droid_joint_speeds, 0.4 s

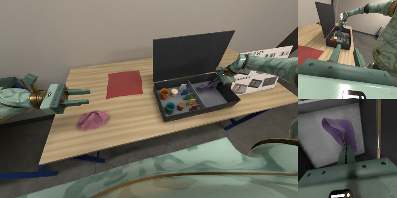R joints 85 66 -113 55 -76 59 -127, 493 -580 91, 24 12 -96, 97 -2 24, 3. L joints 62 68 -75 105 -36 63 -115, 411 171 284, -2 -98 -17, -100 2 0, 40. Torso joints 379. Base. Head -14 55. Camera 122 -18 605, 56 -14 -82, -24 -97 0

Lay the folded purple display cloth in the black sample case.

[-0.12, 0.18, 0.02, 0.27, 0.02, -0.29, 0.11, 1.00, 0.00, 0.00, 0.00, 0.00, 0.00, 0.00, 0.00, 0.64, 0.000, 0.000, 0.000, 0.000, 0.00, 0.00]
